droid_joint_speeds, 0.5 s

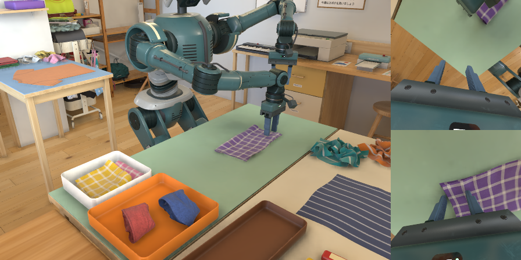R joints 79 2 -94 77 -100 86 75, 444 56 19, -1 -4 -100, 2 -100 4, 45. L joints 129 51 -126 122 109 -75 0, 377 214 169, -1 0 -100, -87 -49 1, 49. Torso joints 291. Base. Camera 1028 -982 565, -62 66 -42, 73 69 -1

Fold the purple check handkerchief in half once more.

[-0.02, -0.02, -0.02, -0.03, -0.02, -0.02, -0.01, 0.68, 0.00, 0.00, 0.00, 0.00, 0.00, 0.00, 0.00, 0.55, 0.000, 0.000, 0.000, 0.000]
